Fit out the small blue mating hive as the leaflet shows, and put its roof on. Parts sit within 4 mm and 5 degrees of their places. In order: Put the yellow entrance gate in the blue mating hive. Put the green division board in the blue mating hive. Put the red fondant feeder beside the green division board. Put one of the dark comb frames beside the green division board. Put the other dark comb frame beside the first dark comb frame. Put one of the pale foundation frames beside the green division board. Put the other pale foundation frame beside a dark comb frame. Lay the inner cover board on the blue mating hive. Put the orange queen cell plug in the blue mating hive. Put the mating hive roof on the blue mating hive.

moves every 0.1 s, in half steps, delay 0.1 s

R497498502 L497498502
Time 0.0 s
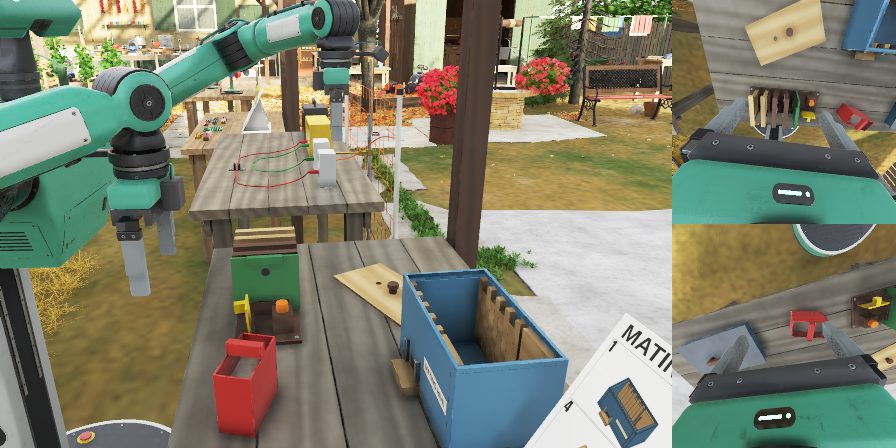C520 R443569404500600500497500600110e375537344 L501547514500600500503500400110e441506586

B501495504
B503483514
B506469526
B509457536
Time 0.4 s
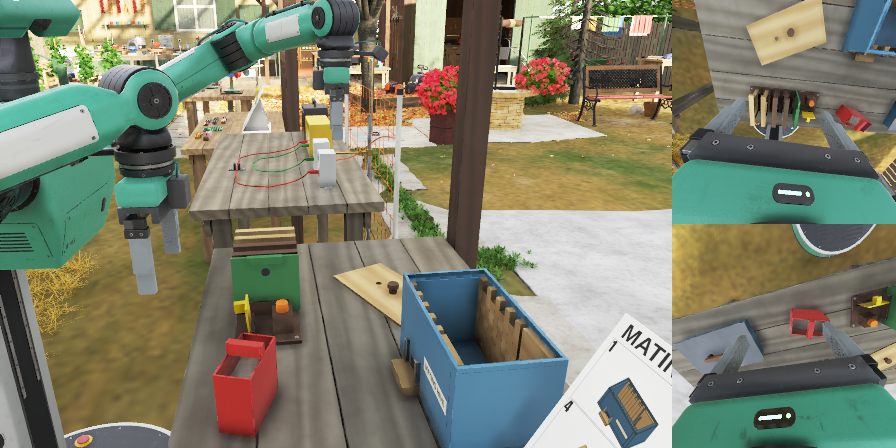C520 R446569403500600500494500600110e378537342 L501547515500600499506499400110e441506584

B511450541
R501500497 B511450541
B509457536
B506468527
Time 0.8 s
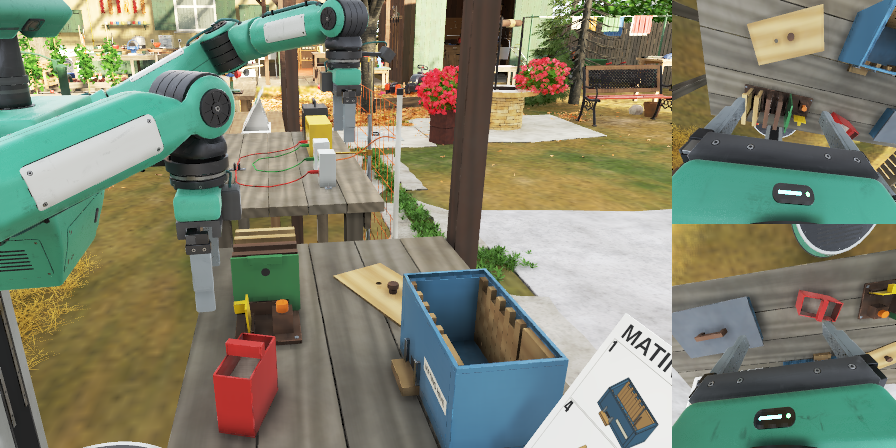C520 R466570394500600500481499598110e408537325 L506547511500600500519500402110e435506574

B503483514
hold
hold
hold
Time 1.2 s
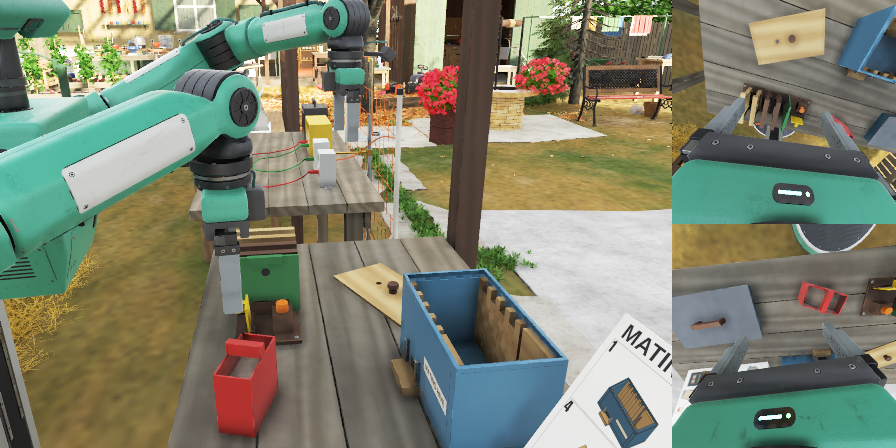C520 R469569394500600500478500598110e414536322 L506547513500600500521500402110e434506572

hold
hold
hold
hold
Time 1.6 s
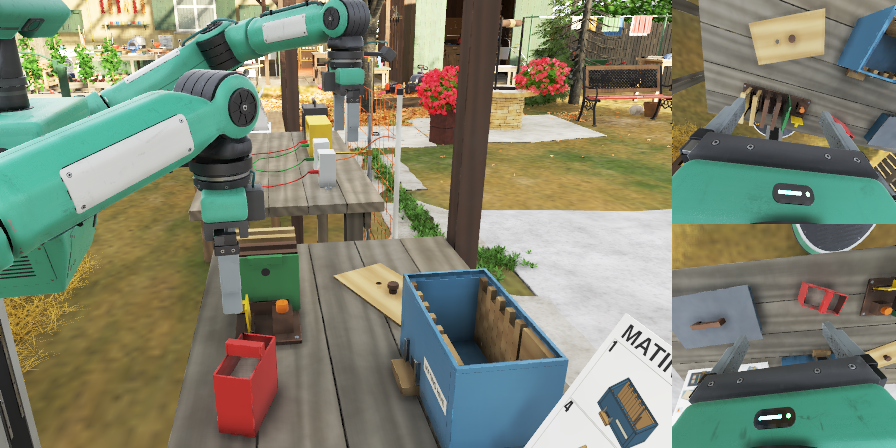C520 R469569393500600500478500598110e413537322 L506547512500600500521500402110e434506572

hold
hold
L495498503
L480498518500498500500
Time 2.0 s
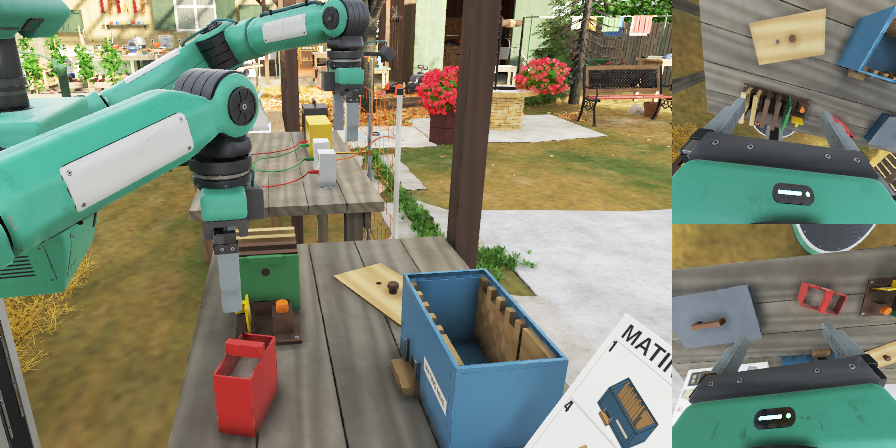C520 R469569394500600500478500598110e413537322 L506547513500600500521500402110e434506572

L463498537500496500500
L446498558500494500500
L432498571500492500500e452496578
L424498577500492500500e442496584
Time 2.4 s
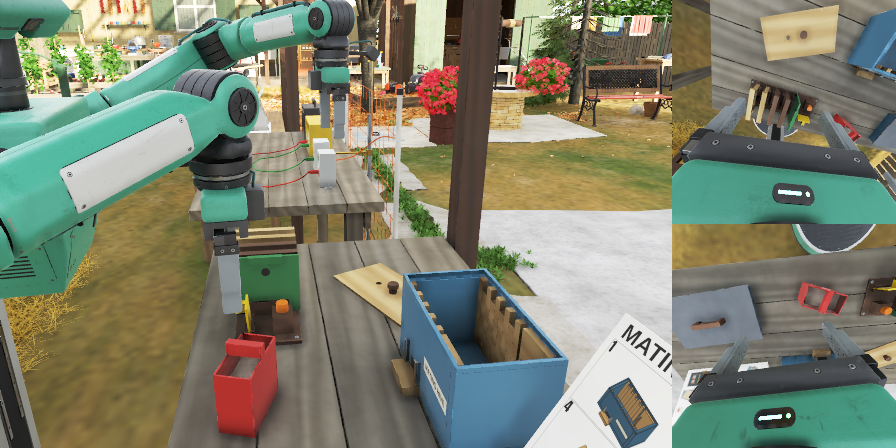C520 R469569394500600500478500598110e413537322 L497547522500600500525500403110e429506581

L424498577500492500500e438500581
L424498577498492501500e436506578
L424498577498492501500e434510574
L424498577501492502500e431512569
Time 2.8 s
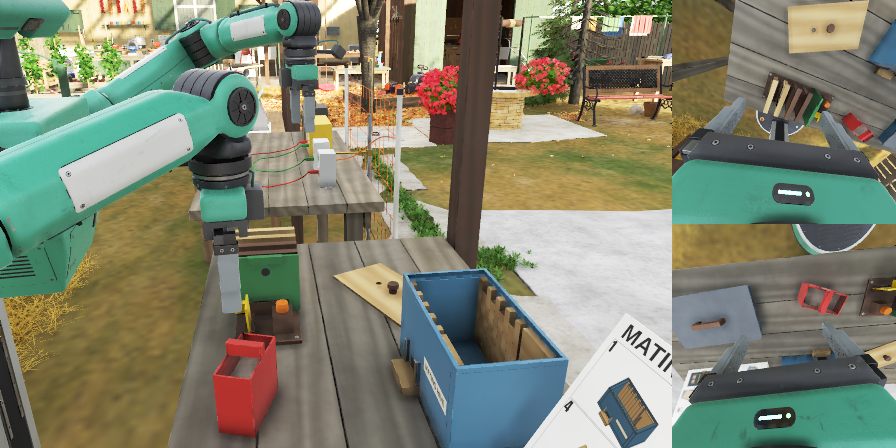C520 R469569394500600500478500598110e413537322 L481547539501600500531499405110e415505600

L423498578501492502500e428516564
L424498577500492500500e424520561
L424500577500492500500e423524560
L423498578501490502500e422526553
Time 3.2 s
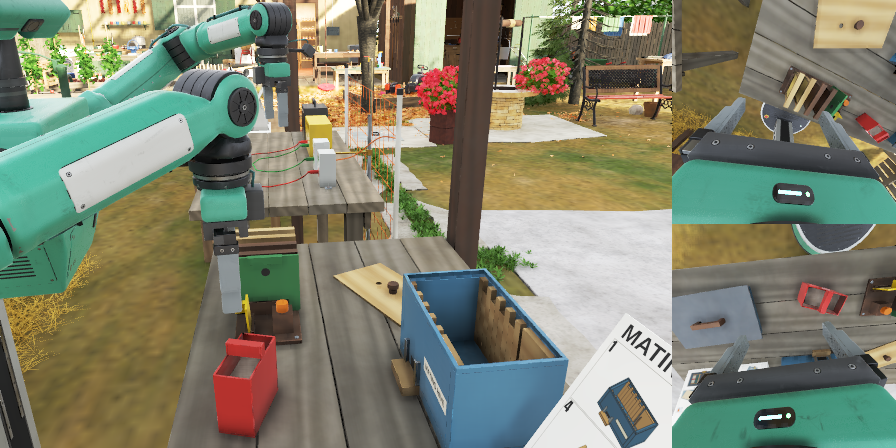C520 R469569394500600500478500598110e413537322 L465547555501600500536500407110e398509615

L425498579499490503500e422532549
L427498578499492503500e420536545
L424500577501492502500e419536539
L423500576500492500500
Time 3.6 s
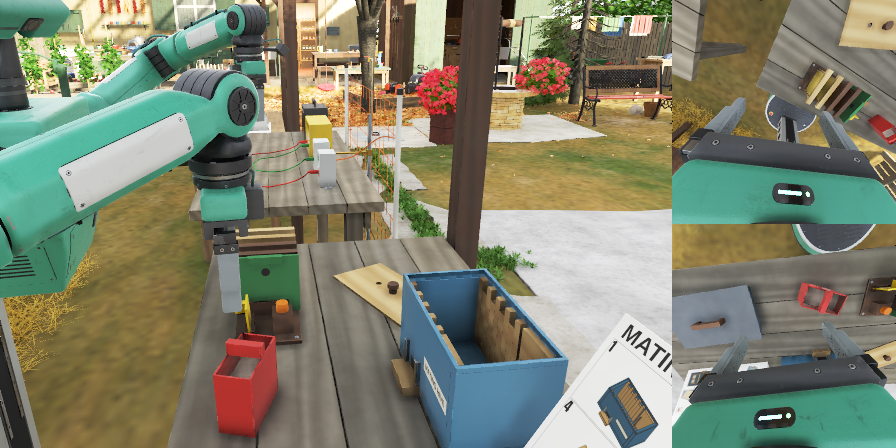C520 R469569394500600500478500598110e413537322 L449547573500600499543500410110e379516627

L423498576500492500500
L424498577501492502500
L430500575501492502500
L442498560500494500500
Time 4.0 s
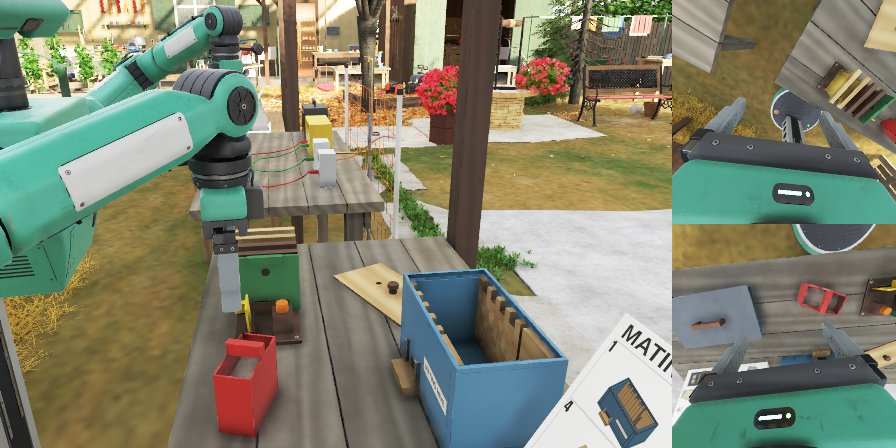C520 R469569394500600500478500598110e413537322 L432547589500600499548499412110e360527634

L455498546500494500500e453526506
L462498538e459510500
L464498534503496501500e455500498
L468498532e457498497
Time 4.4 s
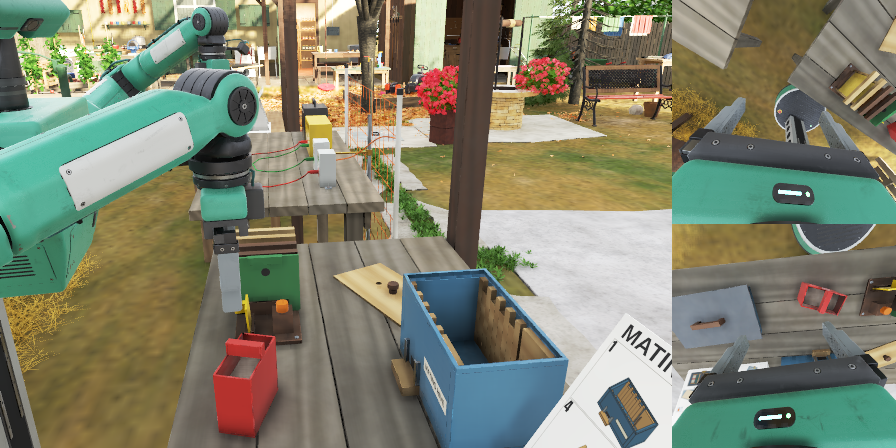C520 R469569394500600500478500598110e413537322 L423547600500600499551499414110e348534636

L470498528500496500500e461500497
L479498519e477498497
Le490498499
hold
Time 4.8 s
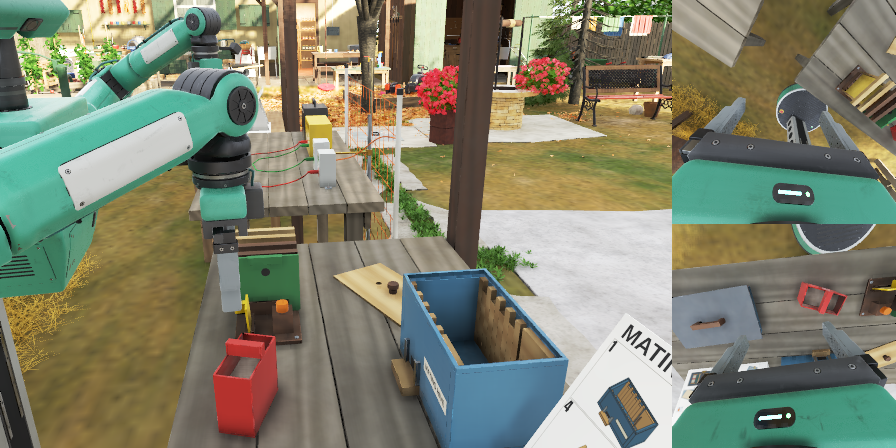C520 R469569394500600500478500598110e413536322 L417547605500600499554499416110e339534635

hold
hold
hold
hold
L495498499
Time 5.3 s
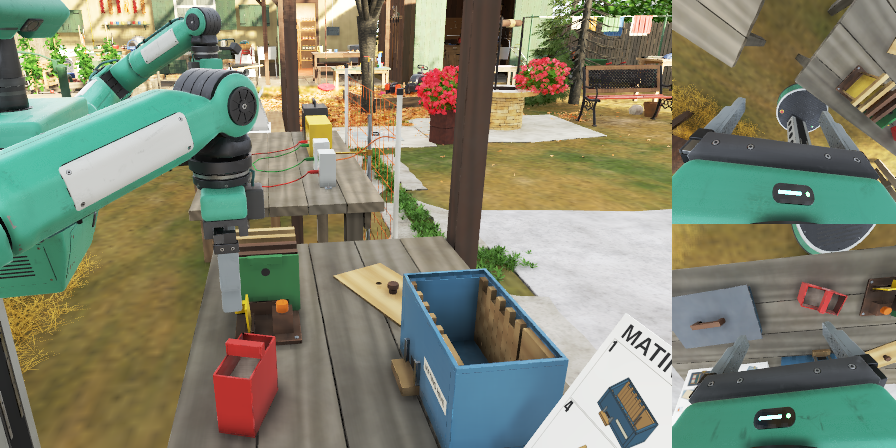C520 R469569394500600500478500598110e413537322 L417547605500600500554500416110e339534635

hold
L497498499
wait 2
R498502508502508499500
R499506519503518501500
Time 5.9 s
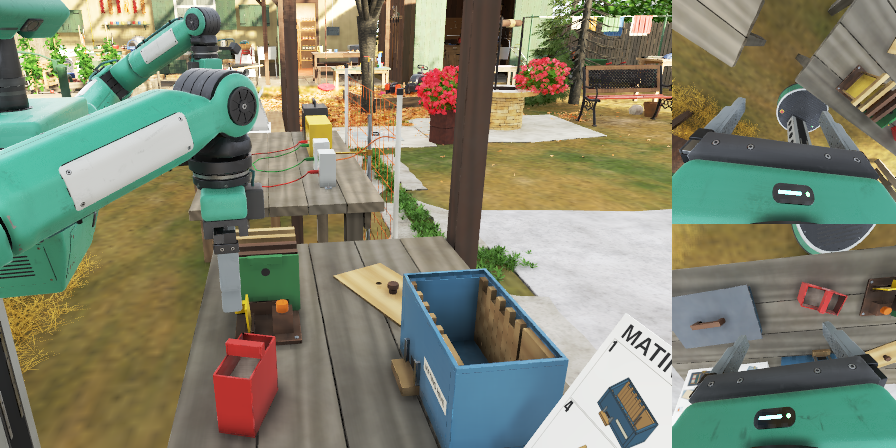C520 R469569394500600500478500598110e413537322 L417547605500600500554500416110e339534635

R500510528504526502500
R501512534505532501500
R501512538506536499500
R501514538506536499500
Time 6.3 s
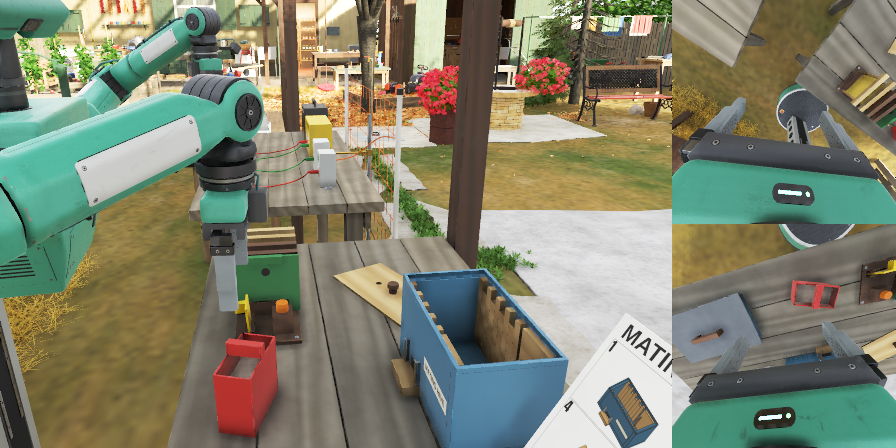C520 R469571400500600503497497600110e416534324 L417547605500600500554500416110e339534635

R500514537505536501500
R502512536505536501500
R503512537507536501500
R501514538507536501500
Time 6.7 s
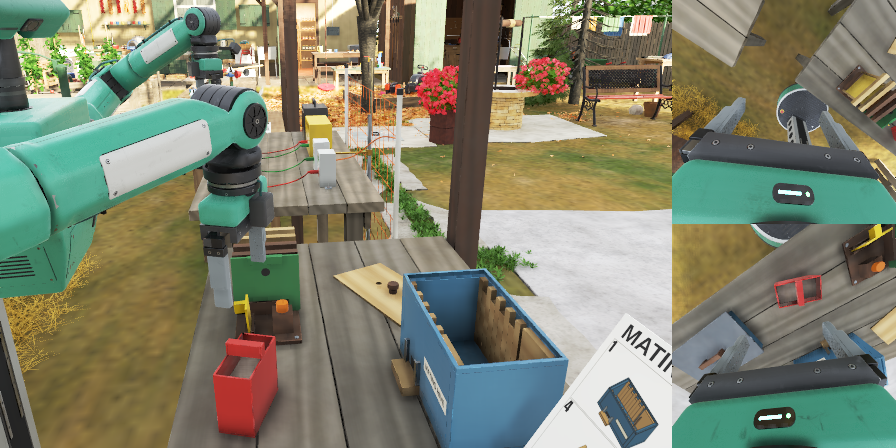C520 R470575408500600507525493597110e420530326 L417547605500600500554500416110e339534635

R500514537507536501500
R500514537504536500500
R500512537504536500500
R497512536507536501500
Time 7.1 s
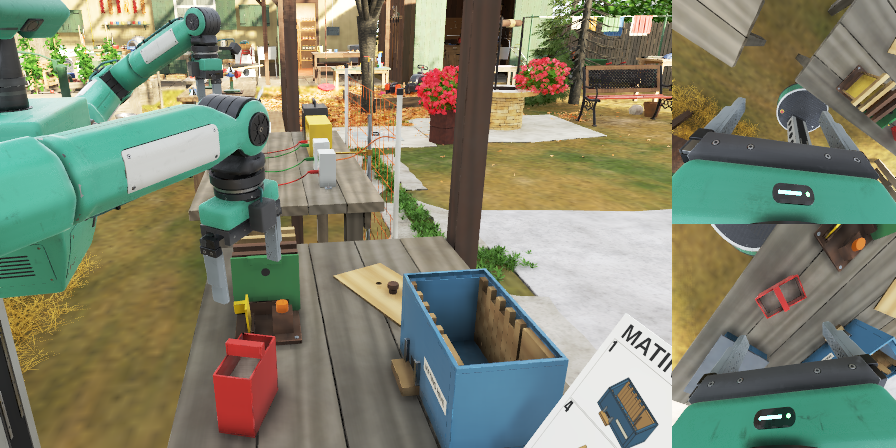C520 R471578417502599511550490586110e424527329 L417547605500600500554500416110e339534635

R497514536507536501500
R496514534505536501500
R498514533505536501500
R498512533504536500500e526496517
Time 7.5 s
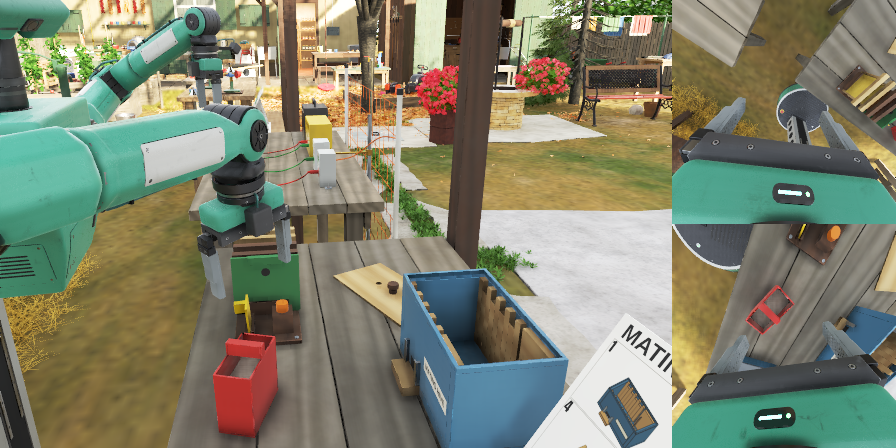C520 R470582426505599514575487565110e430524334 L417547605500600500554500416110e339534635

R496512534504536500500e529500518
R496512534505536501495e525490520
R495514532505538501500
R495514532504538500495
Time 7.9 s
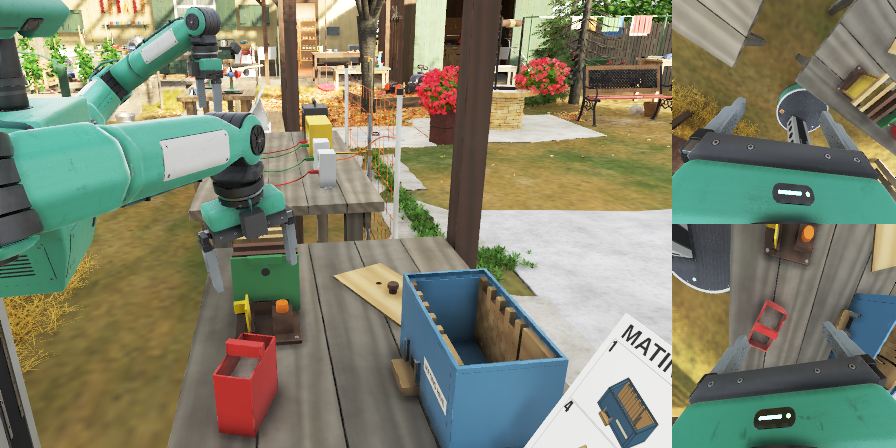C520 R470585433508598516590486542105e435522338 L417547605500600500554500416110e339534635

R494512533506536499500
R493512532507536501491
R492512530507536501500
R492514530507536501490e522482527
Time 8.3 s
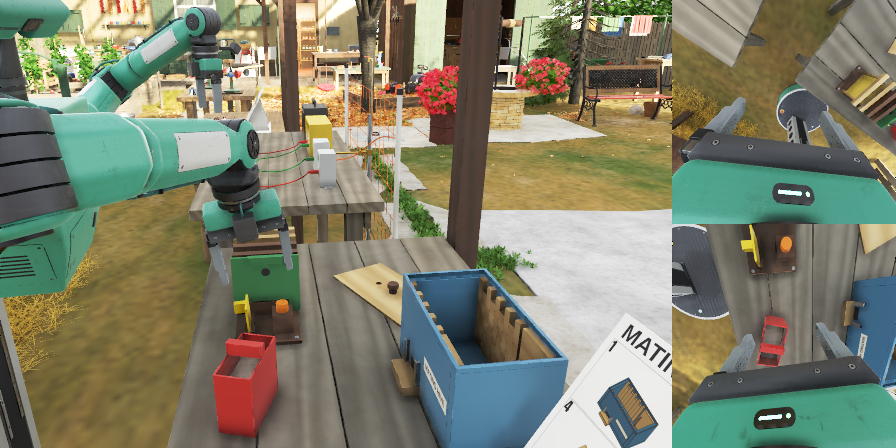C520 R469588440512598517597485518091e439520342 L417547605500600500554500416110e339534635

R490514531507536501500e523478533
R490512531506536499488
R492512530506536499500
R491512528507536501489
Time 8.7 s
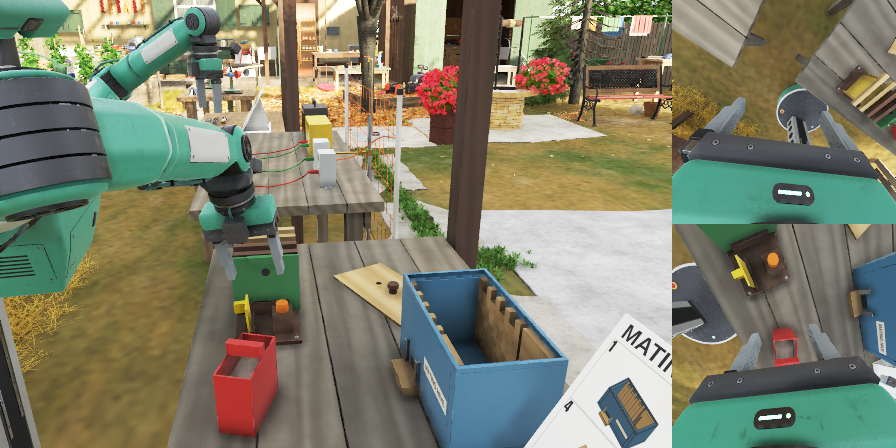C520 R468591447517597517598485490069e444516348 L417547605500600500554500416110e339534635

R488514528507536501500
R488514528506536499491
R488512528506536499500e525482541
R488512528509538500494e524484542
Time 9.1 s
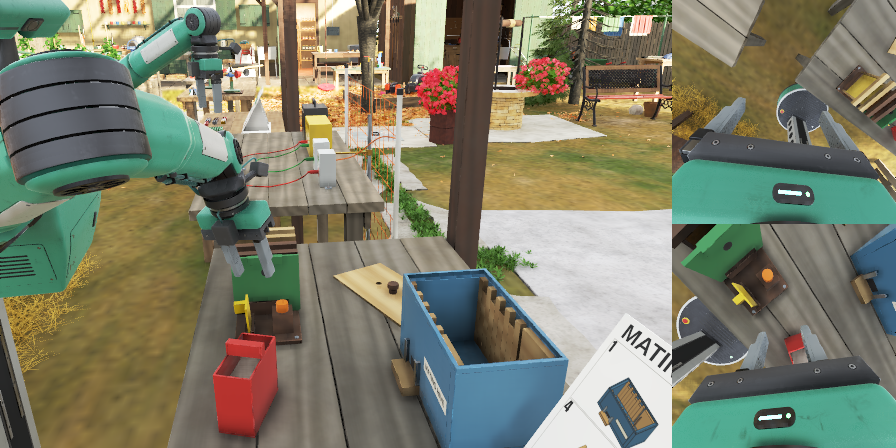C520 R465595454522596516590486459049e451512358 L417547605500600500554500416110e339534635

R485512527508538498500
R485512527508536498495
R485514527508536498500
R485514527508536498500
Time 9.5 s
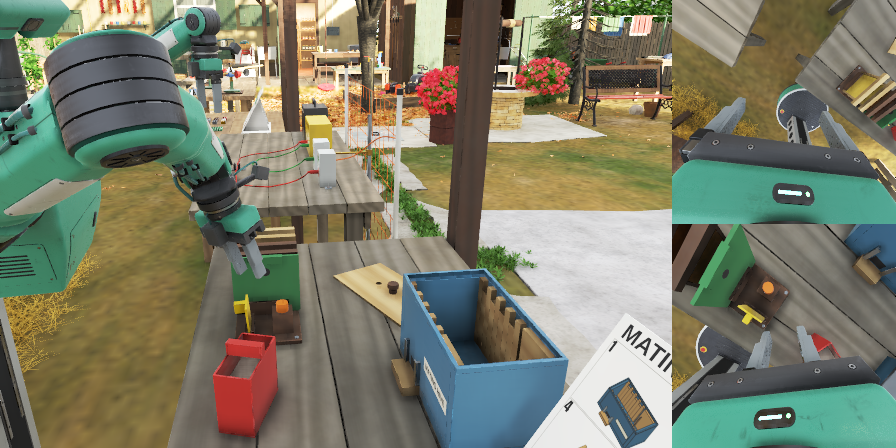C520 R463597460527595515577488438038e455510366 L417547605500600500554500416110e339534635

R484512525508536498500e527494551
R483512523508536498500e525496552
R483512523510536497500e525500552
R483514523510536497500e524504555
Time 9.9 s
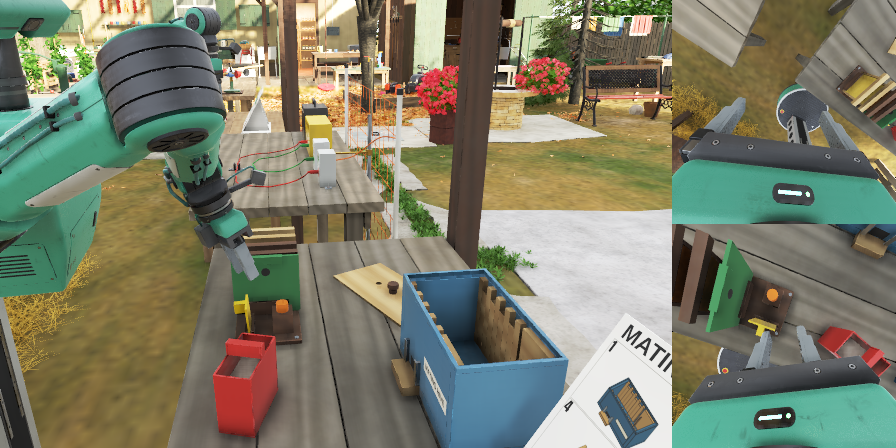C520 R460600466532594512557491418038e461509377 L417547605500600500554500416110e339534635

R484514525510536497500e525506560
R484514525508536498500e525508560
R483516523508536498500e523510561
R484520521508532498500
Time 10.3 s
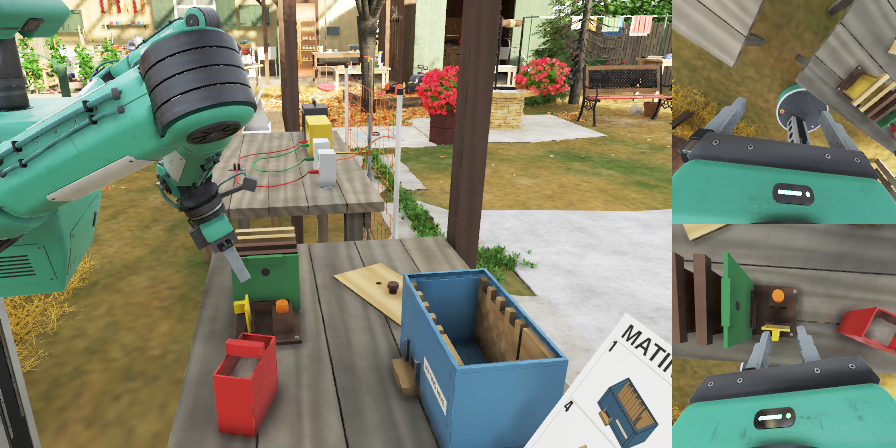C520 R457604472537592509533496406038e466510390 L417547605500600500554500416110e339534635

R487528514505524497500
R491534508503516498500
R495522503
R497506499
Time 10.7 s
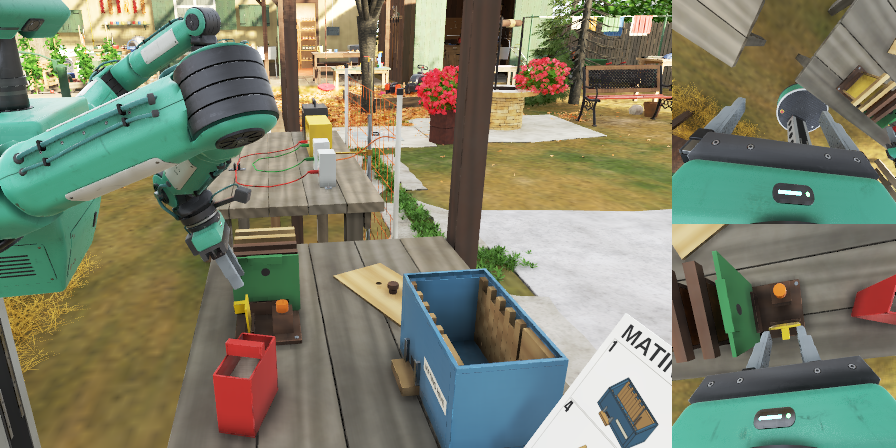C520 R454610476540591505514499401038e471515401 L417547605500600500554500416110e339534635

hold
hold
hold
hold
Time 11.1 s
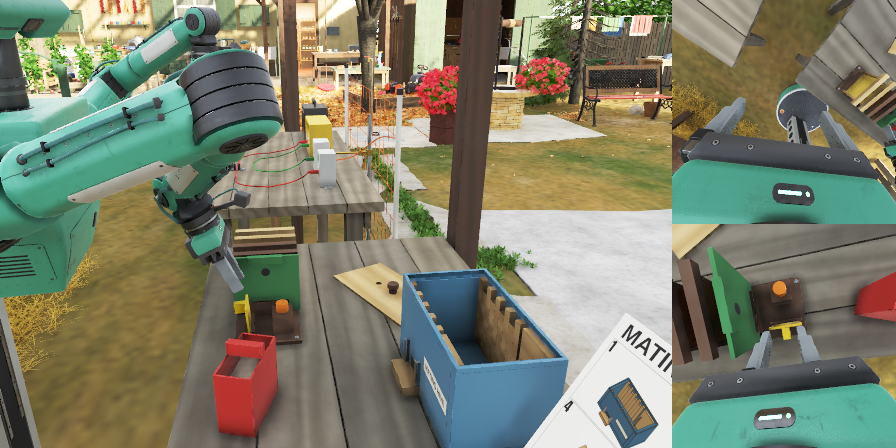C520 R454611476540591505513500401038e471515402 L417547605500600500554500416110e339534635

hold
R500498496
hold
R498498497
hold
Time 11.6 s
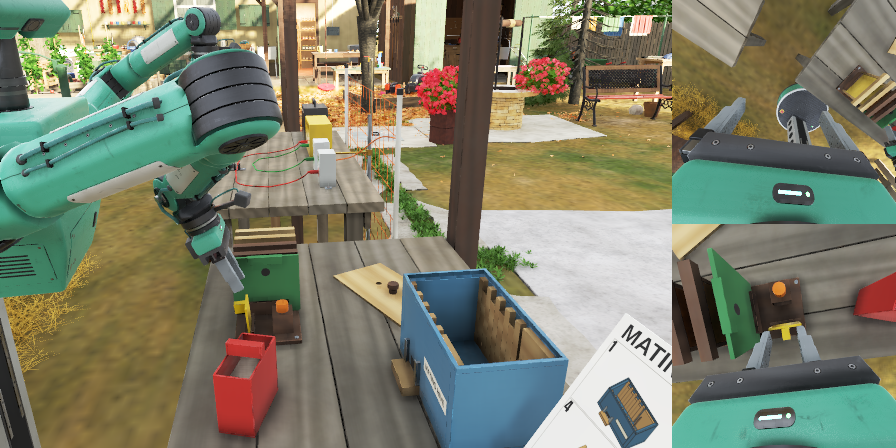C520 R454611475540591505513500401038e471515401 L417547605500600500554500416110e339534635

hold
R496518498502502499500
R494536497e513524515
R494542494e513526518
R496536498
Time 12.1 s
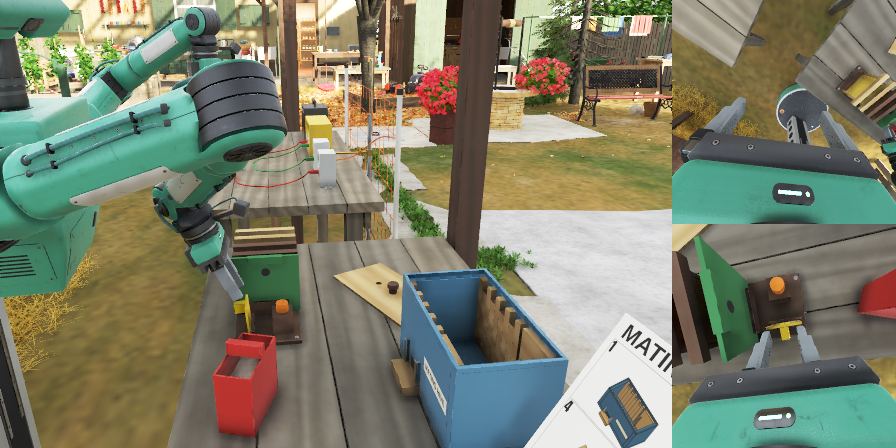C520 R453617475541591505513500401038e473519404 L417547605500600500554500416110e339534635

R496534498
R498532497
R498520497
hold
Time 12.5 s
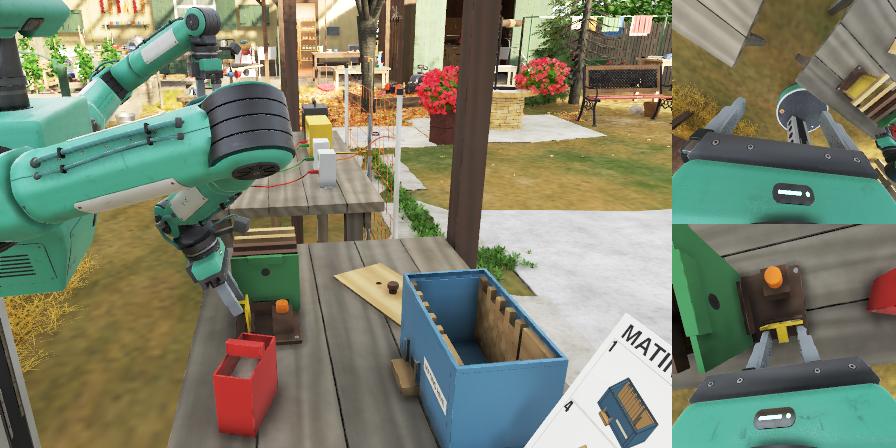C520 R453624475540591505512500401038e475525406 L417547605500600500554500416110e339534635

hold
R497498499500500500462
R499498498
hold
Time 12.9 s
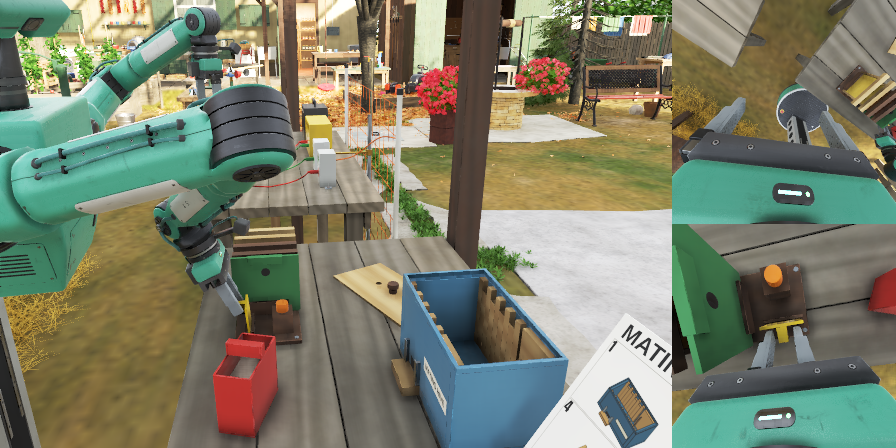C520 R453624475540591505512500401013e475525406 L417547605500600500554500416110e339534635

hold
hold
hold
R497476499
R499450498500498500500e485458486
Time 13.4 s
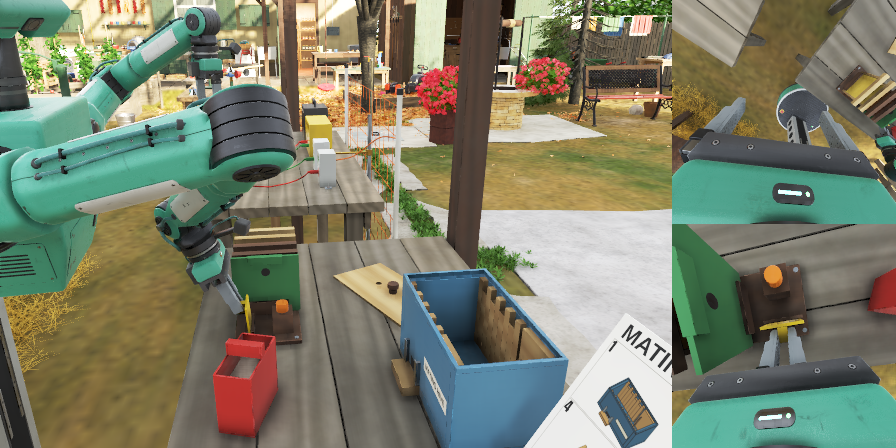C520 R453622475540591505512500401013e475524406 L417547605500600500554500416110e339534635

R502424496e474438471
R509410492499500503500e467434454
R534422478499500507500e464452424
R562444463499500510500
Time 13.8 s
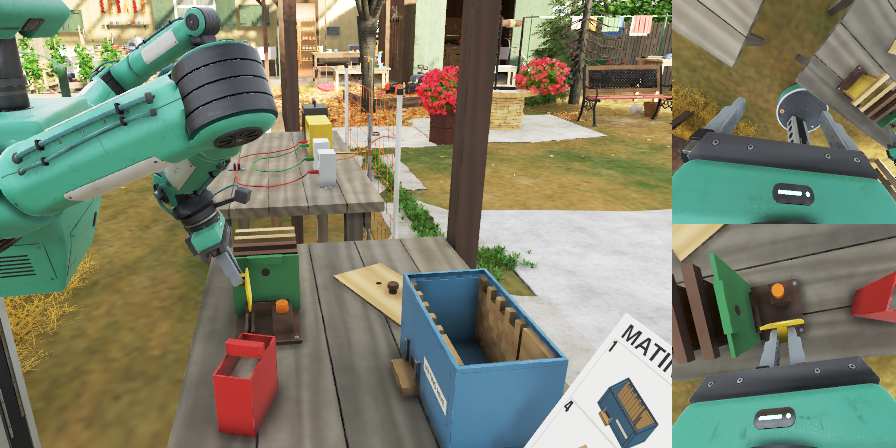C520 R457605473538592505513500401013e468511394 L417547606500600500554500416110e339534635

R579470453500500512500
R586488449500500512500
R589498450499502510500e479520431
R589500450497502506500e483518450
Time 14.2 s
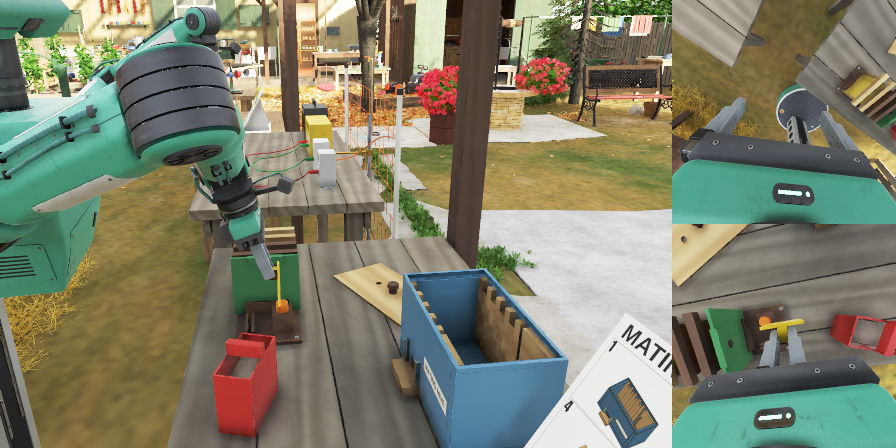C520 R473601465530595505513501401013e463513378 L417547605500600500554500416110e339534635

R589500450498500504500e485520453
R589502450e487522457
R590502449e491524468
R590504449e492520474
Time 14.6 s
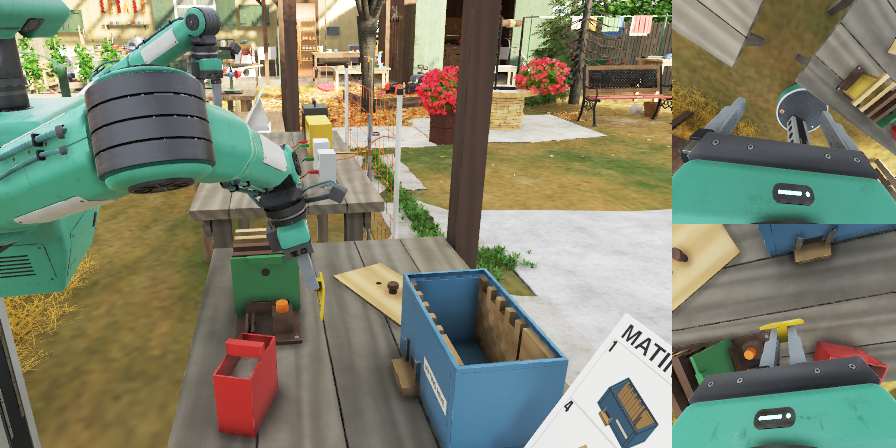C520 R496601453527596504513500401013e459518365 L417547605500600500554500416110e339534635

R591504450500500496500e495520480
R591502450501500493500e496520481
R590502451502500492500e499516489
R583508455501500490500
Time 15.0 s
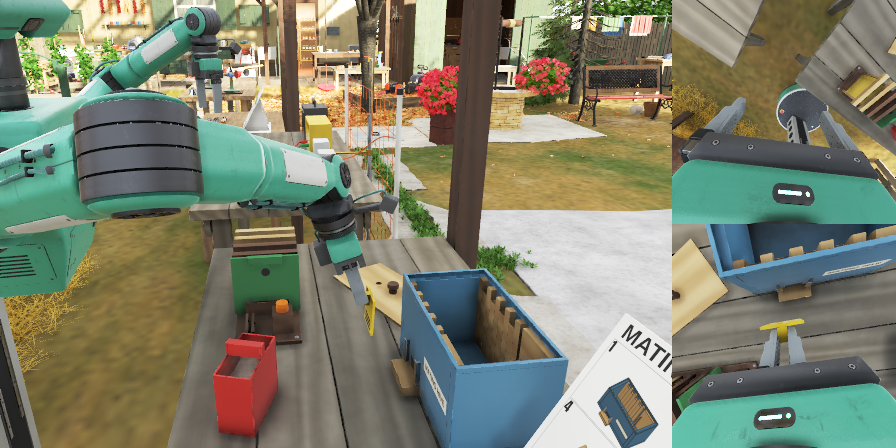C520 R514602444530595504513500401013e458522362 L417547605500600500554500416110e339534635

R556520468
R528530484
R508522493
hold
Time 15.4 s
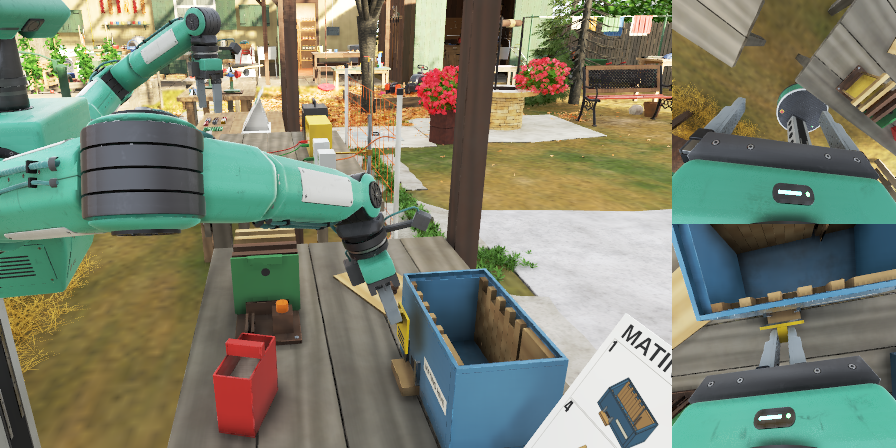C520 R525607438533594504513500401013e459526361 L417547605500600500554500416110e339534635

hold
R497498499
hold
hold
hold
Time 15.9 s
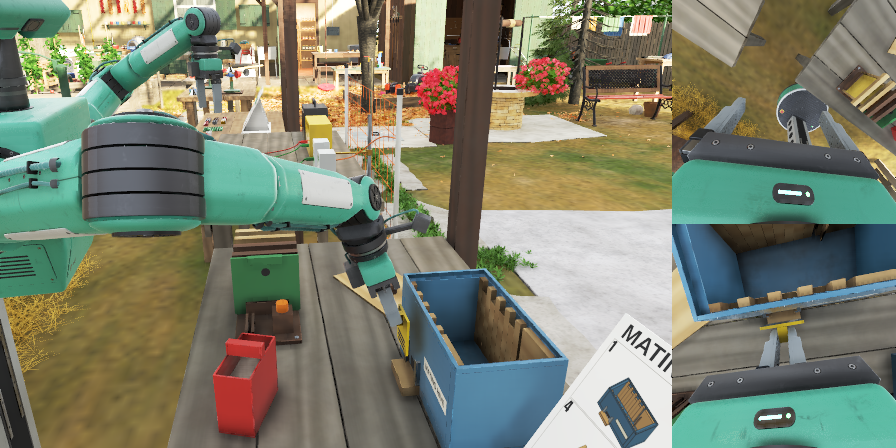C520 R525608438533594504513500401013e459526361 L417547605500600500554500416110e339534635

R498498501
hold
R497498499
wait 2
R513502502501500497500
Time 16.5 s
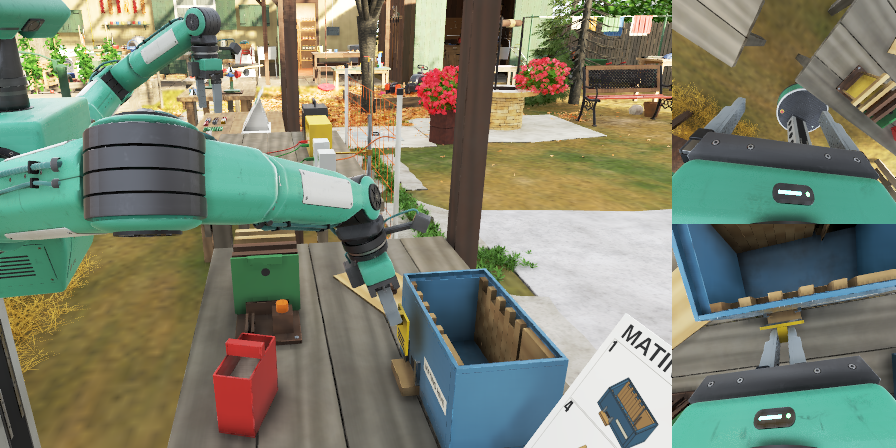C520 R525608439533594504513500401013e459526361 L417547605500600500554500416110e339534635

R524506505
R516504504
R504500500
hold
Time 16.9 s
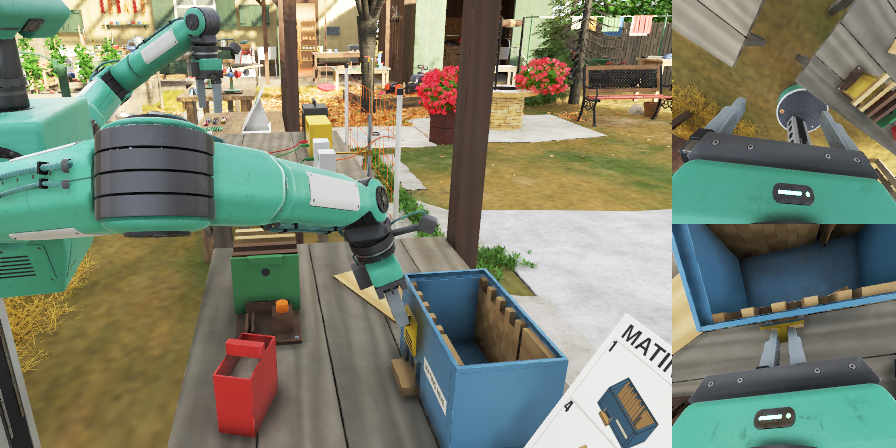C520 R528609440534594505513500401013e461527363 L417547605500600500554500416110e339534635

hold
hold
hold
R499500498
R502504499
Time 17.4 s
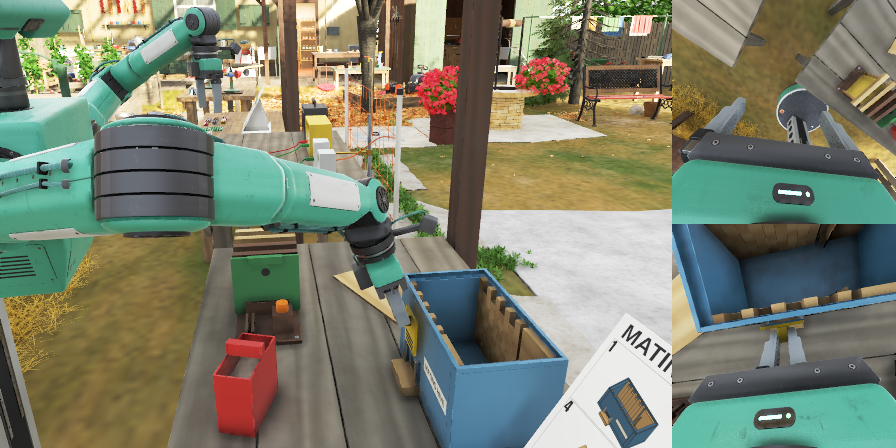C520 R528609440534594505513500401013e461527363 L417547605500600500554500416110e339534635

R502508499
R502510499
R503510498
R499498498
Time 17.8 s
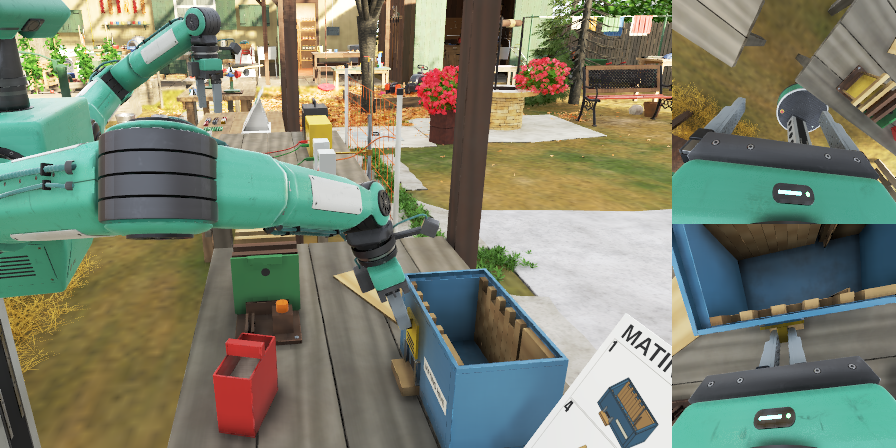C520 R529610440534594505513500401013e461528364 L417547605500600500554500416110e339534635

hold
hold
hold
hold
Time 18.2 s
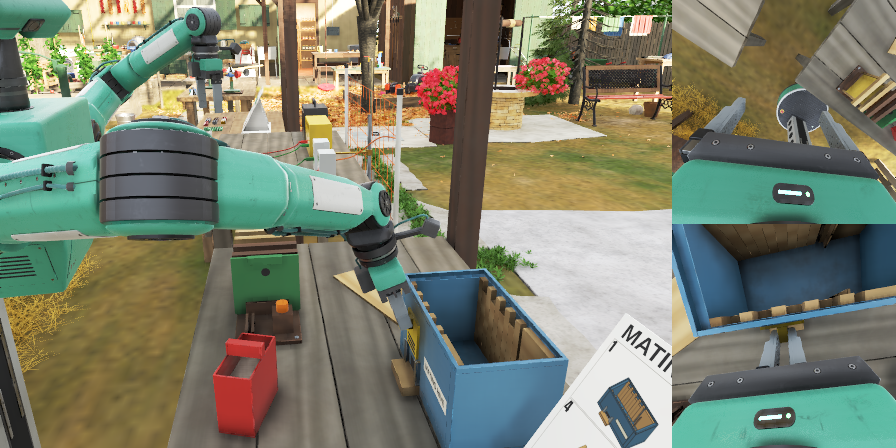C520 R529610440534594505513500401013e461528364 L417547605500600500554500416110e339534635

hold
R502496499
R503494498
R502496499498500501500
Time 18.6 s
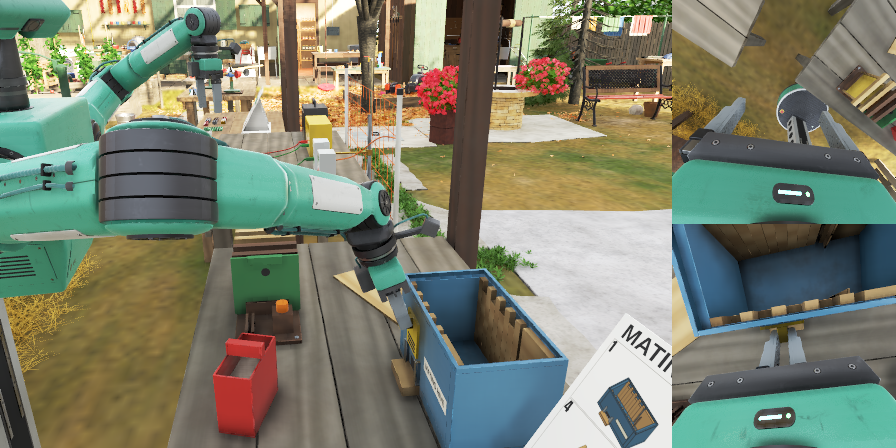C520 R529610440534594505513500401013e461528364 L417547605500600500554500416110e339534635

hold
hold
hold
hold
R499502498
